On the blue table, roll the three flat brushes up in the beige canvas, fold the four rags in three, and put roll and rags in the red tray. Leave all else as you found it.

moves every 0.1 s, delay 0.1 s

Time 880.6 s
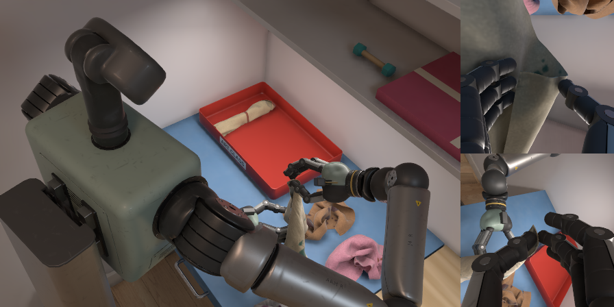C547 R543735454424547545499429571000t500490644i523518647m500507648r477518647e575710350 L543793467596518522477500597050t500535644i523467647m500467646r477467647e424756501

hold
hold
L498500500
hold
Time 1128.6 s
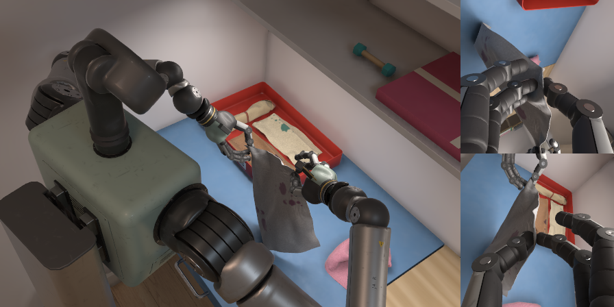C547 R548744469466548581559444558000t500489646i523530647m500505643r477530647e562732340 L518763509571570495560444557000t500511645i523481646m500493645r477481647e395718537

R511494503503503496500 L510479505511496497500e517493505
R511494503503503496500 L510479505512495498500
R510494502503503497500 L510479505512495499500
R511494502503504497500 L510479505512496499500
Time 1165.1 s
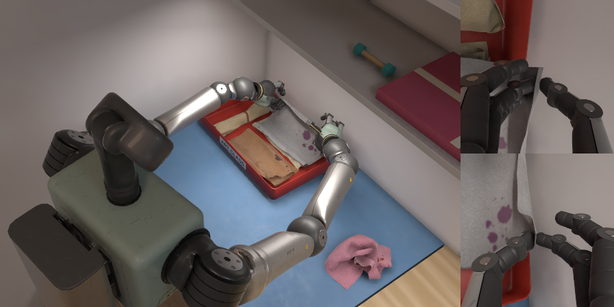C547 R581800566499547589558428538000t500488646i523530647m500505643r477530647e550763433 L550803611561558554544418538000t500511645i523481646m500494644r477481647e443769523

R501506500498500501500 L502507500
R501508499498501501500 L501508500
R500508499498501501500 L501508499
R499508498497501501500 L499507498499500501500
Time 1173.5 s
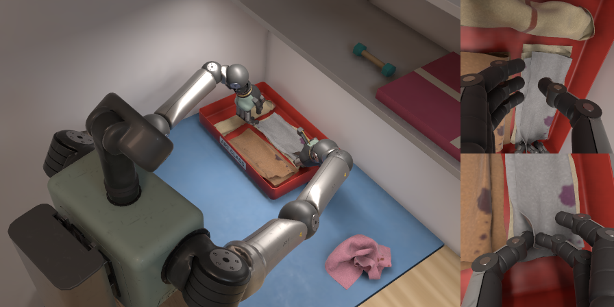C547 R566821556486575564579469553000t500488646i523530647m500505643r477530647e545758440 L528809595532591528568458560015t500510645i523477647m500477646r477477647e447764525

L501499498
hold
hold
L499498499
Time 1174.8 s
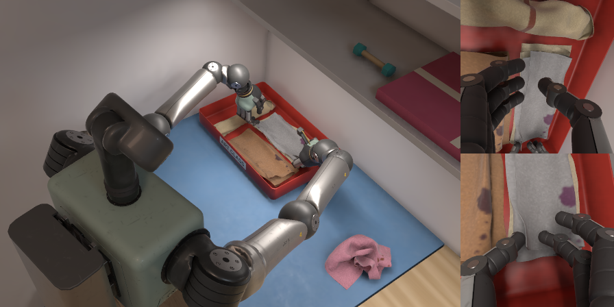C547 R566821556486575564579469553015t500476645i523530647m500509647r477530647e545758440 L529809595532591528568458560015t500510645i523477647m500477646r477477647e447764525

hold
R497498496
R496497495
R494495493e503505494
R492494492
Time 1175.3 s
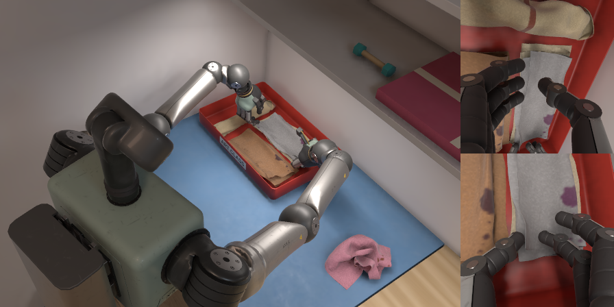C547 R565820555486575564579469553016t500476645i523530647m500509647r477530647e546761438 L529809595532591528568458560015t500510645i523477647m500477646r477477647e447764525

R491494492
R492494493
R492493493
R493493493
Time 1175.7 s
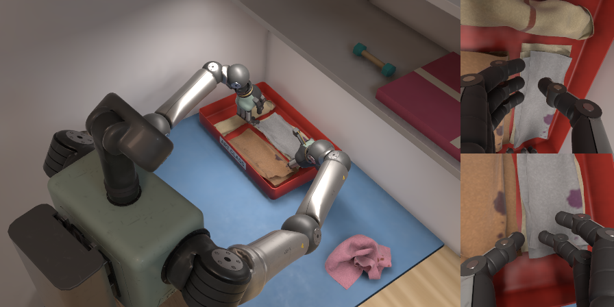C547 R562818552486575564579469553016t500475645i523530647m500509647r477530647e547766434 L529809595532591528568458560015t500510645i523477647m500477646r477477647e447764525

R494493494
R495491495
R496491496
R496491496
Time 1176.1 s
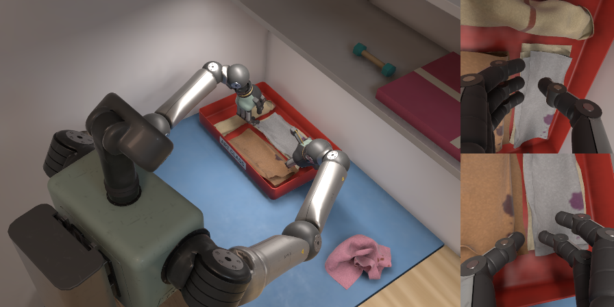C547 R560815551486575564579469553016t500475645i523530647m500509647r477530647e547768432 L529809595532591528568458560015t500510645i523477647m500477646r477477647e447764525

R497490496
R497489496
R498488496
R499488496
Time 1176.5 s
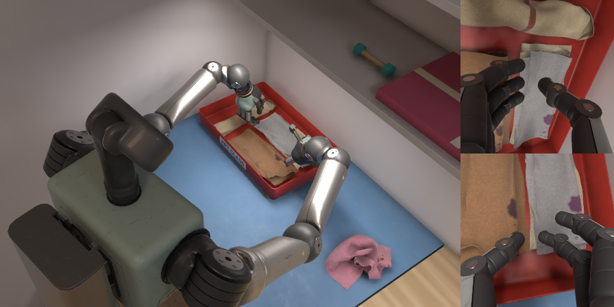C547 R559811550486575564579469553016t500475645i523530647m500509647r477530647e548768431 L529809595532591528568458560015t500510645i523477647m500477646r477477647e447764525

R499490497
R499492498
hold
hold
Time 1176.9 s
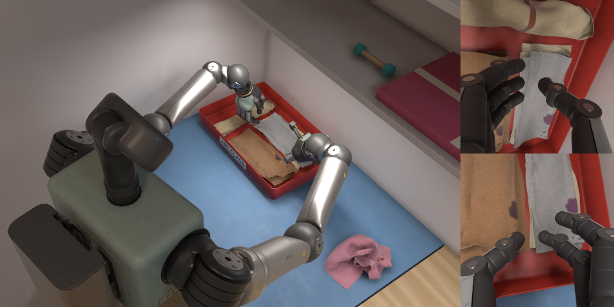C547 R558808549486575564579469553016t500475645i523530647m500509647r477530647e548768431 L529809595532591528568458560015t500510645i523477647m500477646r477477647e447764525

R500499498
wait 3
R500499499
R500500500
hold
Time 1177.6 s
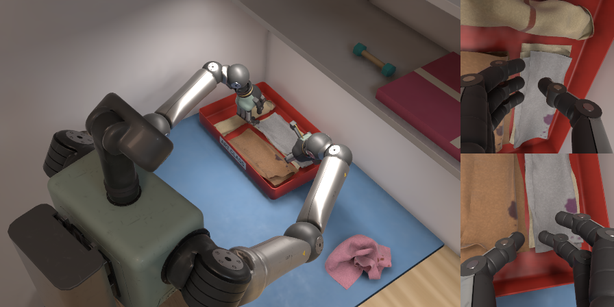C547 R559808549486575564579469553016t500475645i523530647m500509647r477530647e548767431 L529809595532591528568458560015t500510645i523477647m500477646r477477647e447764525

hold
hold
R499497498 L499496498
R499492498e500490501 L499491498e501492500
R500484498e500482501 L500484498e501483500
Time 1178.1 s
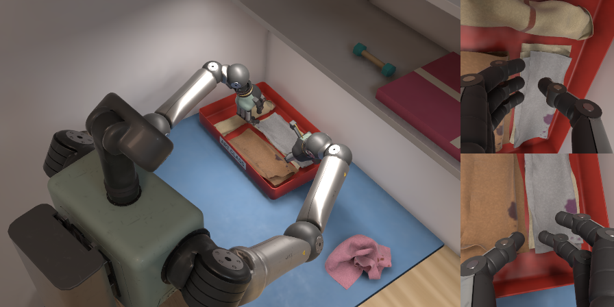C547 R558807549486575564579469553016t500475645i523530647m500509647r477530647e548766431 L528808595532591528568458560015t500510645i523477647m500477646r477477647e447763525

R500477498e500476502 L500477498e502477500
R499473498e500475503 L499473498e502475501
R499473499e501475503 L499474497e502475502
R499477499e500477502 L499477498e501477502
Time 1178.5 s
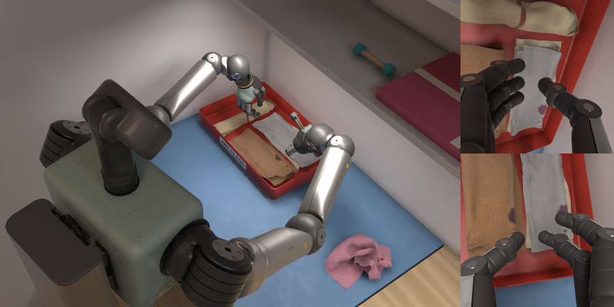C547 R558796549486575564579469553016t500475645i523530647m500509647r477530647e548757431 L529797595532591528568458560015t500510645i523477647m500477646r477477647e447754525

R500481499e500478502 L499480499e501478501
R500481499e500478502 L500480498e501478501
R500480498e500479502 L500480498e501478501
R499481498e500479501 L499480498e501479501
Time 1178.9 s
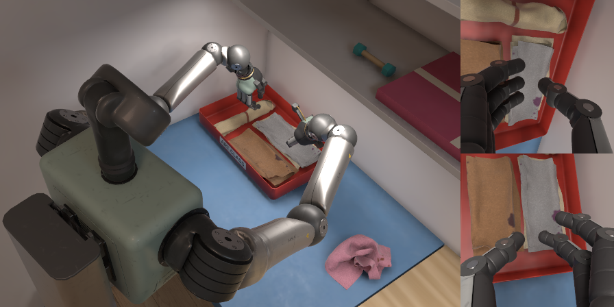C547 R559788550486575564579469553016t500475645i523530647m500509647r477530647e548749431 L529789595532591528568458560015t500510645i523477647m500477646r477477647e448745525

R499480498e500479502 L499480498e501479501
R500481498e500479502 L499481498e501479501
R500486498e499480501 L499486498e500480500
Re499487501 L499493498e499487500
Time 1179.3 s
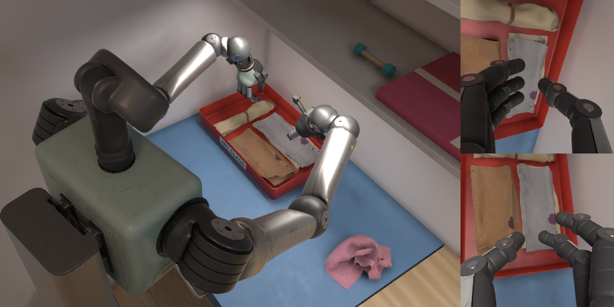C547 R559780549486575564579469553016t500475645i523530647m500509647r477530647e548741431 L529781595532591528568458560015t500510645i523477647m500477646r477477647e447738525

R499498498
hold
hold
hold
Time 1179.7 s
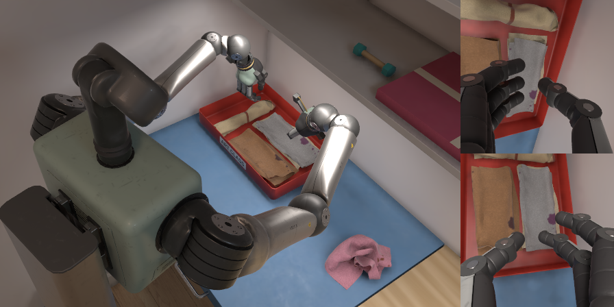C547 R559781549486575564579469553016t500475645i523530647m500509647r477530647e548740431 L528782595532591528568458560015t500510645i523477647m500477646r477477647e447737525

R500498491501503500500t500502500i500498500m500498500r500497500 L499496497500499498500t500498500i500502500m500501500r500502500
R500498482501506501500t500505500i500494500m500495500r500494500 L499495497501498496500t500496500i500505500m500505500r500505500
R501499473501510502500t500505500 L498493495501497494500
R501498467501513503500t500505500i500494500r500494500 L498492494500496492500i500505500m500505500r500505500
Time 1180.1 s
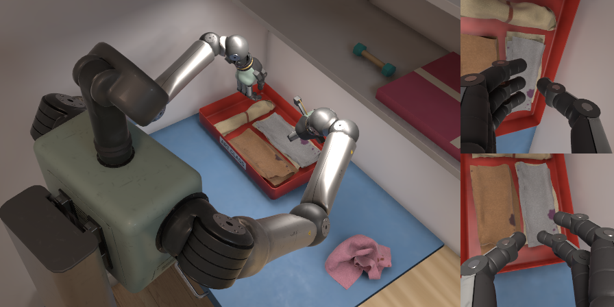C547 R559780543490574566584470546009t500479645i523525647m500506647r477525647e548747424 L528780595536589529564454562009t500507645i523481647m500480647r477481647e445740523

R502499464501513503500t500505500i500494500r500494500 L498493493500496491500i500505500m500505500r500505500
R503499465501513503500t500505500i500494500r500494500 L498493493501496491500i500505500m500505500r500505500
R503499466501514503500t500505500i500494500r500494500 L498494492501496491500i500505500m500505500r500505500
R504499466501514503500t500505500i500494500r500494500 L498495490500495491500i500505500m500505500r500505500
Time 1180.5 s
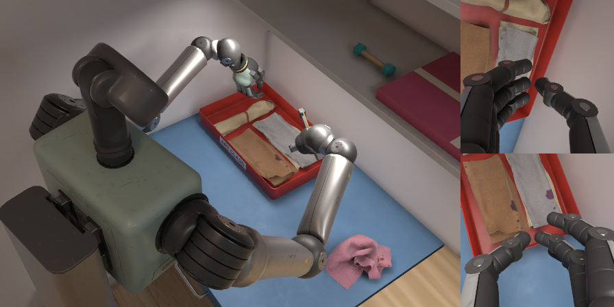C547 R561780528501573568593474527002t500484645i523519647m500504647r477518647e546759410 L528778592545583532553446565003t500506645i523486647m500486647r477486647e441748520

R504499466501513503500t500505500i500494500r500494500 L498495489500495491500i500505500m500505500r500505500
R505499466501513503500t500505500i500494500r500494500 L498496489500496491500i500505500m500505500r500505500
R506499466500513503500t500505500i500494500r500494500 L498498489500497492500i500505500m500505500r500505500
R506500467500513502500t500505500i500494500r500494500 L498499488499498493500i500505500m500505500r500505500
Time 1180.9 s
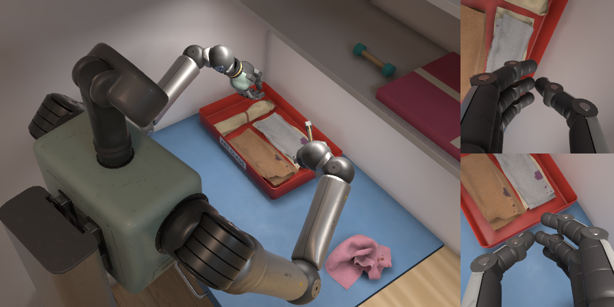C547 R564780514511573568597478508000t500489645i523512647m500505647r477512647e542766399 L527776588554577536541439568000t500506645i523492647m500491647r477492647e436756515

R508500466501513502500t500505500i500494500r500494500 L498499487497499494500t500498499i500501499m500502499r500501499
R509501465501513503500t500502499i500499499r500498499e495508476 L498500485496501495500t500496498i500501499m500502499r500501499
R509502465501512503500t500505498i500498499m500497499r500497499 L499500482495502496500e506506489
R510503464500513503500t500505498i500498499r500498499 L498501480495501497500m500503499r500501500e508507488
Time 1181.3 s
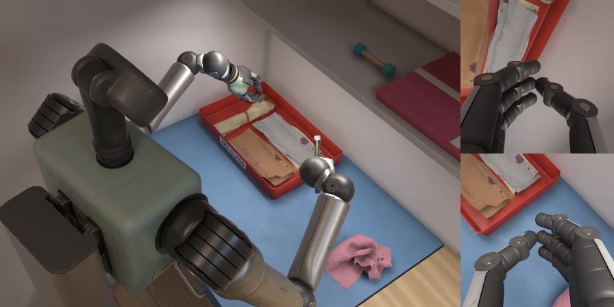C547 R568781499521572566598482488000t500491645i523507646m500506647r477507646e539770388 L527777582560574531537440571000t500506645i523494646m500491647r477494646e436760510

R510503465500513502500 L498501478495501497500e506507488
R511504465501513502500 L498502477495502496500
R511504466501512503500 L498501476495502496500
R510504466501512503500 L497502474495501496500
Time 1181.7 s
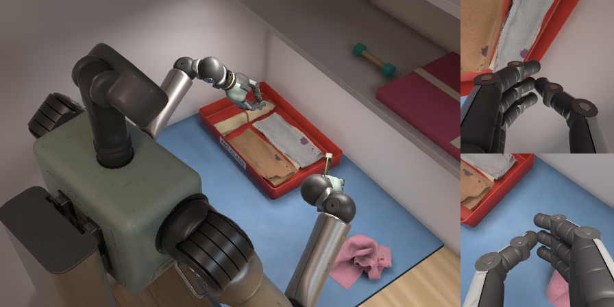C547 R574783484530573562594487469000t500492645i523505646m500506648r477505646e535773378 L526778572564572525535443575000t500506645i523494646m500491647r477495646e438763504

R510505468501512502500 L498502473495501496500
R510506469500513502500 L497502473495502497500
R509505470500513503500 L497502473495502497500e492507493
R508505472501512502500t500503498e485505487 L497503473495501496500e484507496
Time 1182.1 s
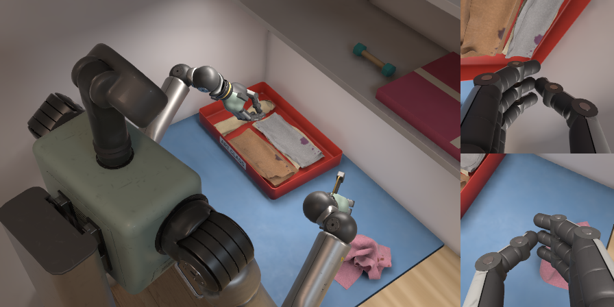C547 R579786470539574556587491452000t500492645i523505646m500506648r477505646e531775369 L526779560569570518533447578000t500506645i523494646m500491647r477495646e437767498

R507506475501511502500e478507491 L496503473494501497500e484507498
R505505477501511502500e476508496 L496503473494502498500e485504501
R505505478500509501500e478505494 L496503474493503499500e477499512
R505506478500506501500 L496504473491503500500e473495520
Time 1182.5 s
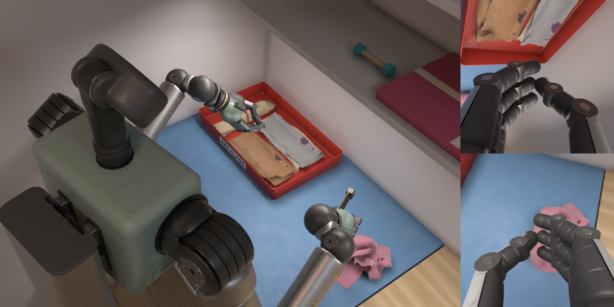C547 R583789460545574550579494439000t500492645i523505646m500506648r477505646e520778365 L525781548572569510534453582000t500506645i523494646m500491647r477495646e428769499

R505506479500505501500 L495504473490503501500e475493520
R505507479500505501500 L495505471490503501500e479493517
R506507480500505501500 L495505470491503501500e482494512
R505507480501505501500 L494505469491503501500e484495510
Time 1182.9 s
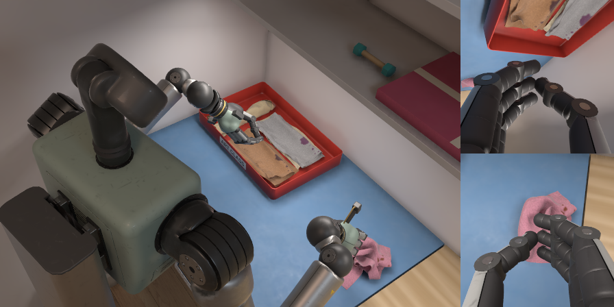C547 R586792451547575547574496433000t500492645i523505646m500506648r477505646e518777357 L524783535571571497538466586000t500506645i523494646m500491647r477495646e418767505

R504507482501505500500 L494505469491503501500e484494510
R504508482500505500500 L494506469491503501500e483494510
R503509483500505501500 L493507469490503501500e483493510
R503509484500505501500 L493508467490503501500e483493509
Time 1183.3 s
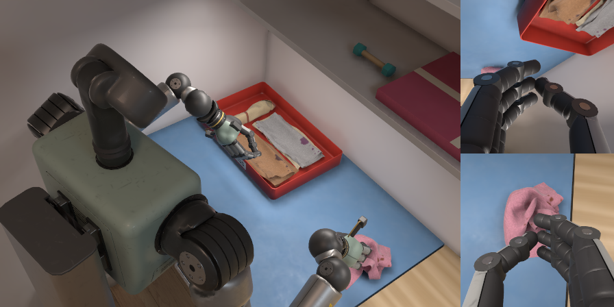C547 R588796444549576543569497427000t500492645i523505646m500506648r477505646e516775348 L521786521569571484542479588000t500506645i523494646m500491647r477495646e410765509

R503509485500505501500m500497499 L493508466491503501500e483493508
R502510486501505501500 L493508465491503501500e484493508
R502510488501505501500 L493508465491503501500e485493508
R501510489500505501500 L492508466491502501500e486492507
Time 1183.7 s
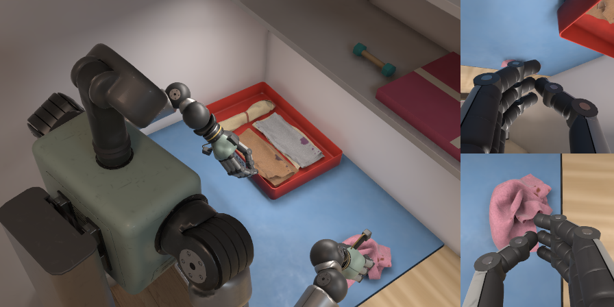C547 R590801438551576540563499422000t500492645i523505646m500506648r477505646e514773342 L519790506567569472546492589000t500506645i523494646m500491647r477495646e402762512

R501508491500504500500 L493507472492502501500e489493506
R500506494500503500500t500503499 L495505479494502501500
L497502489
R499500499
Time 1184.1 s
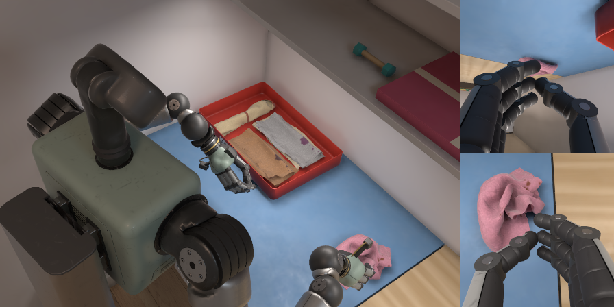C547 R590804435552577538560499420000t500492645i523505646m500506648r477505646e513771338 L517792496565567465548500588000t500506645i523494646m500491647r477495646e399760513

hold
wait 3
L499500500
R499499501 L499500501
hold
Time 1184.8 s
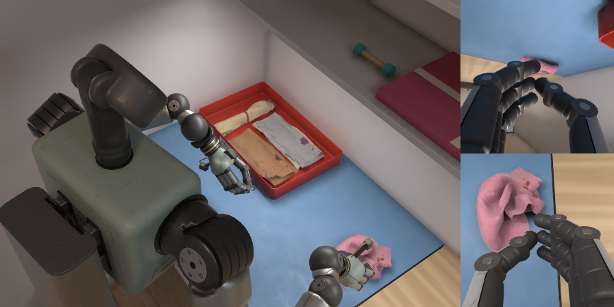C547 R590804435552577538560499420000t500492645i523505646m500506648r477505646e513771338 L517793497565567464548500588000t500506645i523494646m500491647r477495646e399760513

hold
hold
Rt500492500i500504500m500505500r500504500
hold
Rt500494500i500509503r500509503
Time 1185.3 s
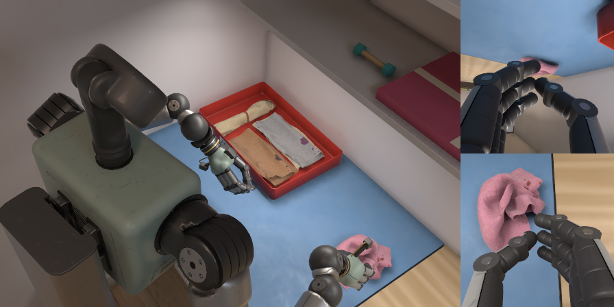C547 R590804435552577538560499420004t500488645i523508646m500509647r477508646e513771338 L517793497565567465548500588000t500506645i523494646m500491647r477495646e399760513

Ri500509503m500504500r500509503
Ri500509503m500504500r500509503
Ri500509502m500504499r500509502
Ri500509502m500502499r500509502
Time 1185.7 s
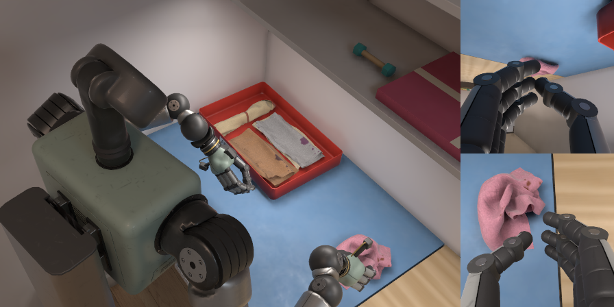C547 R590804435552577538560499420011t500485645i523518649m500514647r477518650e513771338 L517793497565567465548500588000t500506645i523494646m500491647r477495646e399760513

Ri500509502r500509502
Ri500509502r500509502
Ri500510501r500510501
Ri500510501r500510501
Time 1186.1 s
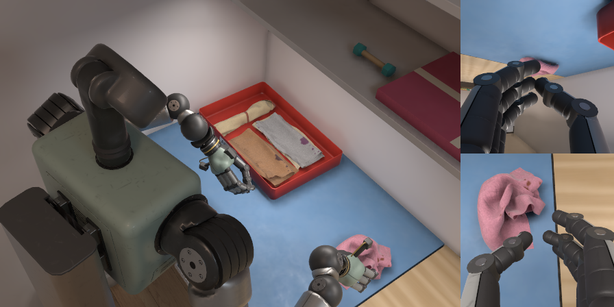C547 R590804435552577538560499420011t500485645i523529652m500514646r477529652e513771338 L517793497565567465548500588000t500506645i523494646m500491647r477495646e399760513

Ri500510501r500510501
R500500500501501500500i500510500r500510500
R500502502501502498500i500510500r500510500
R501505504502503497500i500510500r500510500
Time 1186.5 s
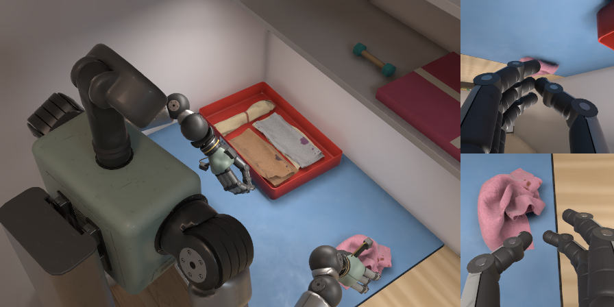C547 R590804436553576538558499419012t500485645i523541652m500514646r477541652e514770337 L517793497565567465548500588000t500506645i523494646m500491647r477495646e399760513

R502508505503505495500i500510499r500510499
R503510506503507494500i500510499r500510499
R503512505503508493500i500510499r500510499 L499500500
R504513506503509493500i500510498r500510498e524496508
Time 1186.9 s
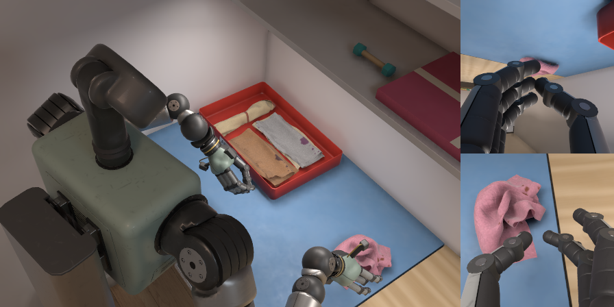C547 R592809439562570536551499414012t500485645i523554652m500514646r477554652e523765333 L517793497565567465548500588000t500506645i523494646m500491647r477495646e399760513

R504513506503509493500i500510498r500510498
R505512506504509493500i500510498r500510498
R504512506504509492500i500510497r500510497
R503512506503509492500i500509497r500510497
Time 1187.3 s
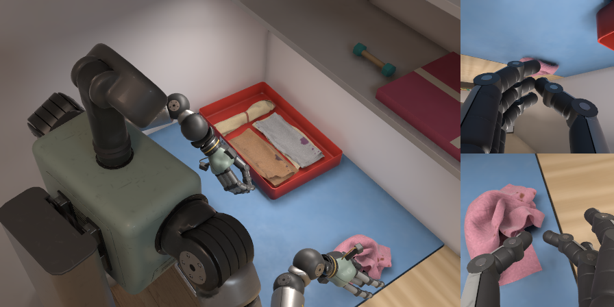C547 R594815442573561530539499408012t500485645i523566649m500514646r477566649e527768341 L517793497565567465548500588000t500506645i523494646m500491647r477495646e399760513

R504513507503509493500i500507498r500510497
R504513507503509493500r500509496
R503511506503508494500i500503499r500509496
R502507504502506495500r500509496e497507518
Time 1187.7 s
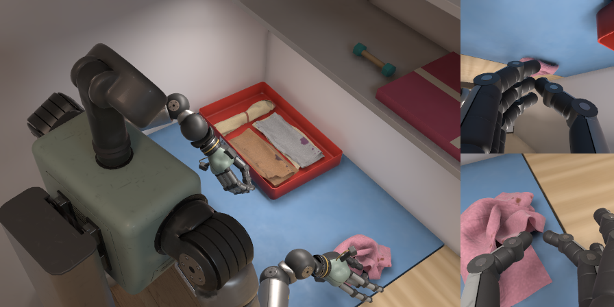C547 R596820445582552523527500404012t500485645i523573647m500514646r477577645e522775353 L517793497565567465548500588000t500506645i523494646m500491647r477495646e399760513

R500504502r500509495e500503510
R500501500501501499500i500501500r500509495
Rr500509495
Rr500508495
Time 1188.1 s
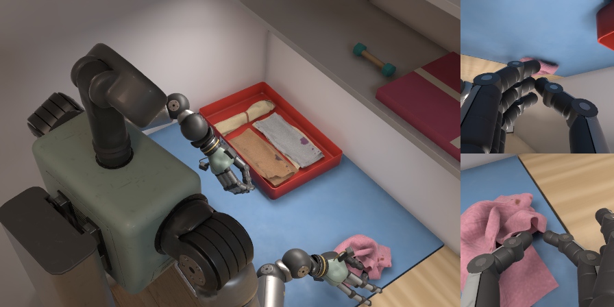C547 R596821445584550521524500403011t500485645i523574647m500514646r477588639e522775356 L517793497565567465548500588000t500506645i523494646m500491647r477495646e399760513

Rt500494500i500504498m500505500r500503498
Rt500492500i500509496r500504498
Rt500492500i500509496m500505500r500503498
Rt500493500i500509495m500505500
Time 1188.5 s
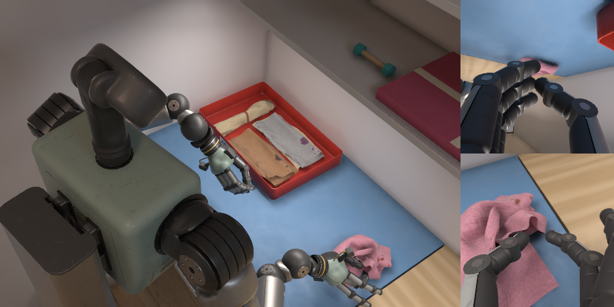C547 R596821446584550521525500403022t500479645i523581643m500519646r477595635e522775356 L517793497565567465548500588000t500506645i523494646m500491647r477495646e399760513

Rt500495500i500509495m500506500r500503497
Ri500509495m500506500r500503498
Ri500508495
hold
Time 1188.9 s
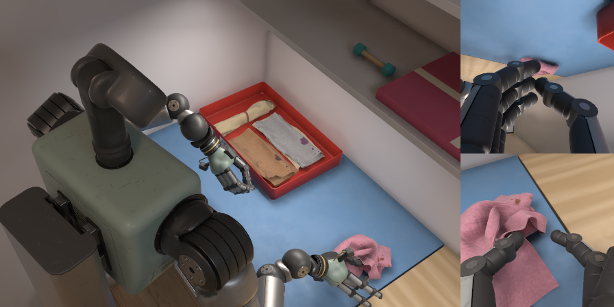C547 R596821446584550522525500403033t500474645i523592638m500525647r477594636e522775356 L517793497565567465548500588000t500506645i523494646m500491647r477495646e399760513

Rr500503497
Rr500503497
hold
Rr500503498
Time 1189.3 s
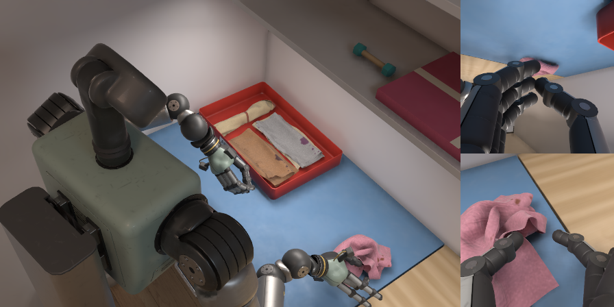C547 R596821446584550522525500403034t500474645i523594636m500526647r477594636e522775356 L517793497565567465548500588000t500506645i523494646m500491647r477495646e399760513

hold
hold
R499498499500501503500r500503498
R498496498499501506500r500503497
R496494497499502510500r500503497
